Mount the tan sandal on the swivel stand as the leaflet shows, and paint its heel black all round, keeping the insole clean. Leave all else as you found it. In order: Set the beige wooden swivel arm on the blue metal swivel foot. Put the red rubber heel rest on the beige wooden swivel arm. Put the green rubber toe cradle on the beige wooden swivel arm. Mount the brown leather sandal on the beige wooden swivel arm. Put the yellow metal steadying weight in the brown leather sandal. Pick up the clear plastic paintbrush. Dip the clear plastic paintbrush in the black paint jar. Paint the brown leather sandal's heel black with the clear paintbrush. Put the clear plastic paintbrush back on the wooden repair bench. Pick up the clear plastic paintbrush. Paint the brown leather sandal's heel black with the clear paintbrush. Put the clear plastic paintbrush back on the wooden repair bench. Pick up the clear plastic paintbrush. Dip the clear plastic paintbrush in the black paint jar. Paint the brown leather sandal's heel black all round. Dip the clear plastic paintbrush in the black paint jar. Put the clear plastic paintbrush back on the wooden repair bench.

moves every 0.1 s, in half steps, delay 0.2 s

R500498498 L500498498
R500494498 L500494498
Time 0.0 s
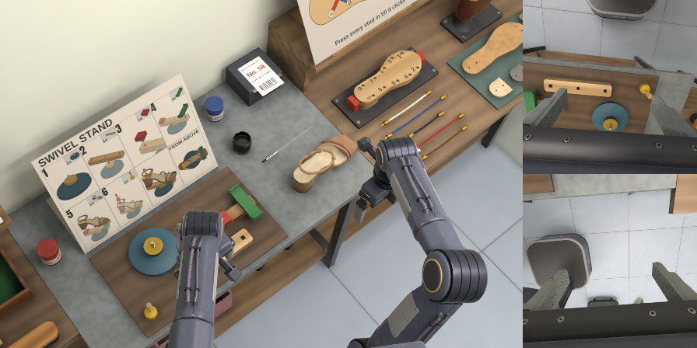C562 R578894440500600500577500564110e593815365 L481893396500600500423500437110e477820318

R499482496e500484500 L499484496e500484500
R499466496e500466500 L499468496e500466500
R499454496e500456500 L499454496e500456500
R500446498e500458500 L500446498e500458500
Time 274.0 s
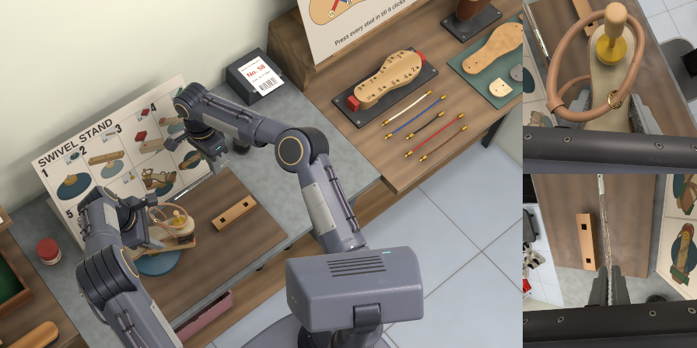C562 R484922475525593472439538570004e529847446 L451923431549587510519500402051e440823365

hold
hold
R503502493512500510500
R506506485523498521500
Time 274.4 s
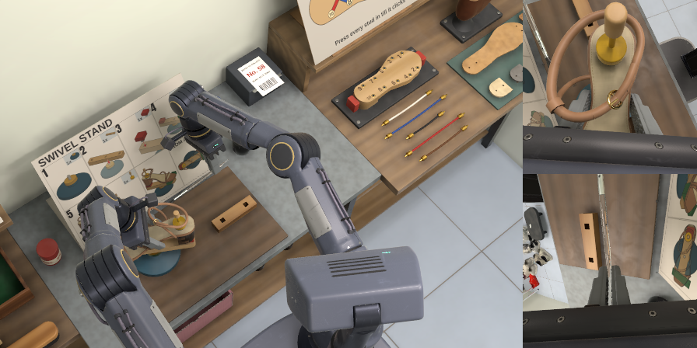C562 R483922475527591470440541569004e527849445 L451923431549587510519500402051e440823365

R507506481530498528500e584420506
R507508477535498531500
R510512472530498528500
R517520467521496521500
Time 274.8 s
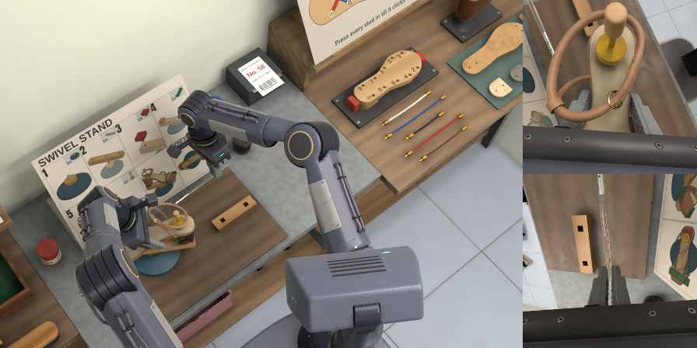C562 R484924473516597484436523573004e538837446 L451923431549587510519500402051e440823365

R505518469510496513500
R488508472
R489500469
R513500464
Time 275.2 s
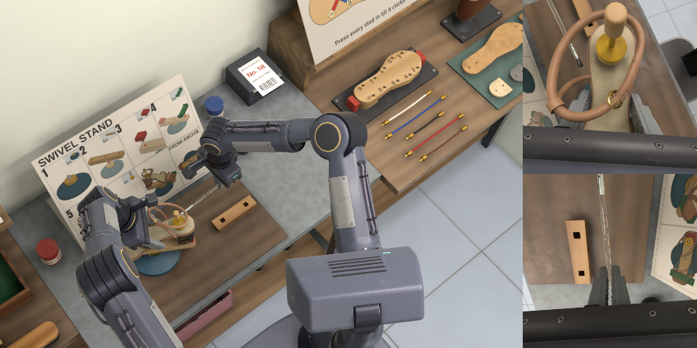C562 R486928468500600500432500574004e548827444 L451923431549587510519500402051e440823366

R524498472
R520498487
R516500496
R516500500
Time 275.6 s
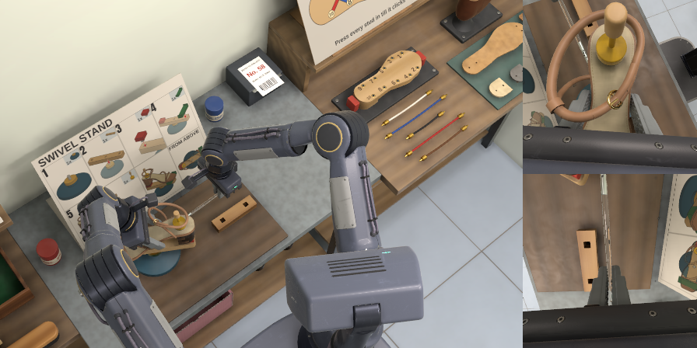C562 R486928462500600501433499574004e549824443 L451923430549587510519500402051e440823366

R516500500
R518500499
R516500498
R516500498
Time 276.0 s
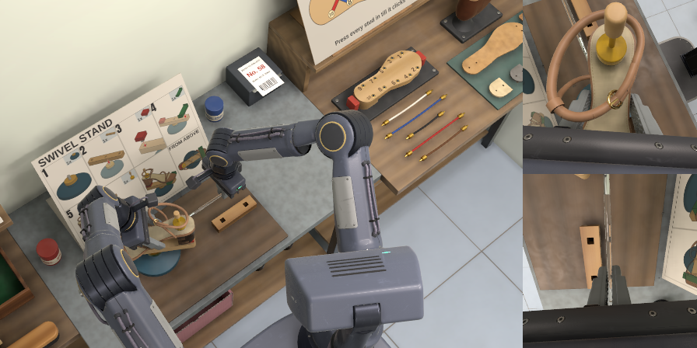C562 R489928462499600501434499575005e550823442 L452923430549587509519500402051e440823366

R521500491500502498500
R529500479498512498500
R510498499498506498500
R473496532500486498500
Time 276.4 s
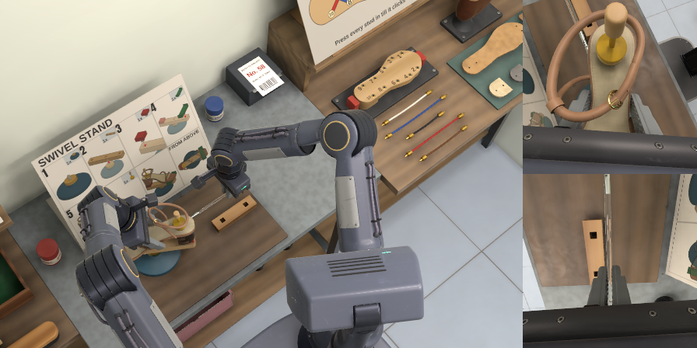C562 R492928462500600501435499576005e552822442 L452923430549587509518500402051e440823366

R470498529500480500500
R499498492
R520496475500498500500
R518498483
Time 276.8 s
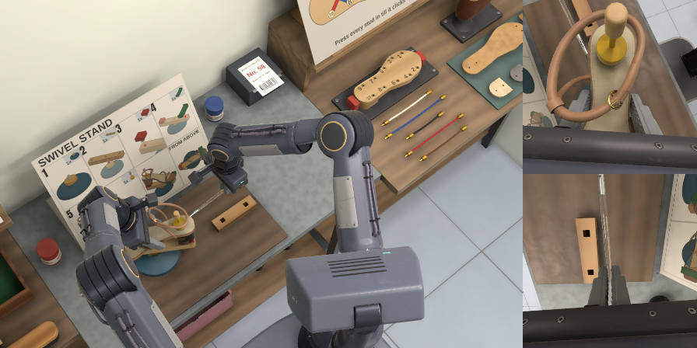C562 R490928465500600500433500574004e551824443 L451923430549586509519500402051e440823366

R518500485498504498500
R528500473500518500500
R534498458500530500500
R537500450498534498500e514476484
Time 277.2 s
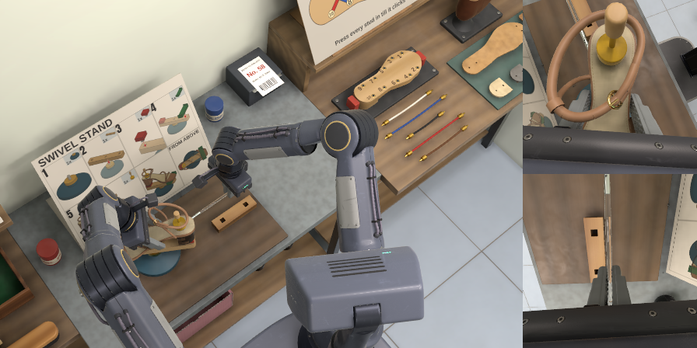C562 R493928462500600501435500576005e553822442 L452923430549587509518500402051e440823366

R536500444498538498500e511476482
R534500440498540498500e507474481
R527498435498542500500
R524500432498544500500
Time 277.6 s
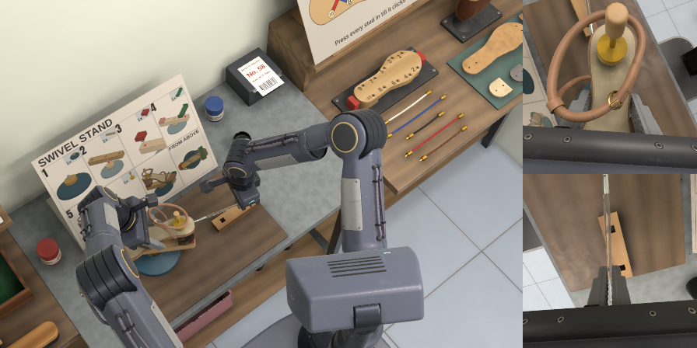C562 R500928454500600501458499591005e556816438 L452923430549587509518500402051e440823365

R517500427498546500500
R511500424498546500500
R502500419500548498500
R496498420500548500500
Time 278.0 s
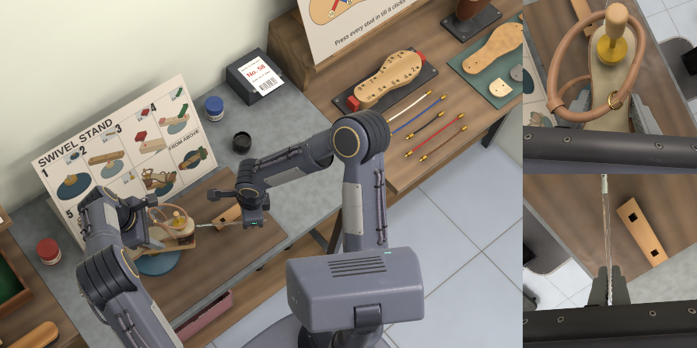C562 R505928441500600501491499600005e555809432 L451923430549587509518500402051e440823366

R508500448498530500500
R528500496498504500500
R531500520498490500500
R518498515
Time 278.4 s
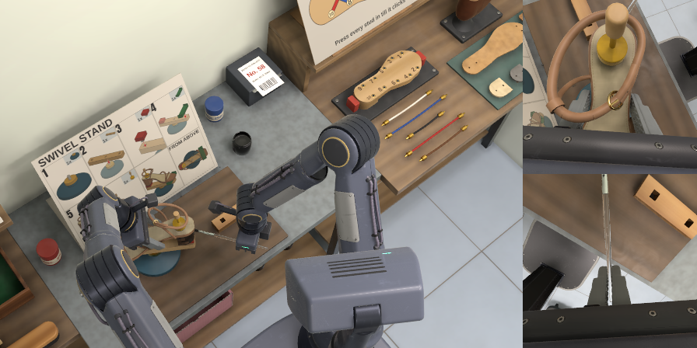C562 R506928427501600501524499597004e549804426 L451923430549587509519500402051e440823366

hold
hold
R500498502500498500500
R499496522500488500500
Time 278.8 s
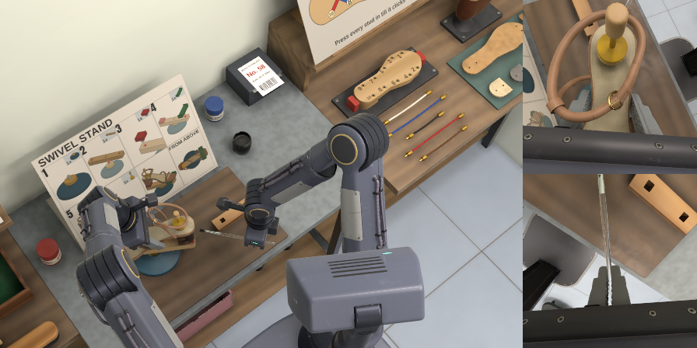C562 R510928430501600500520500598004e553804427 L451923430549587510519500402051e440823366

R499494547500474502500
R495492563500466502500
R491490572500460500500
R479488578502454500500
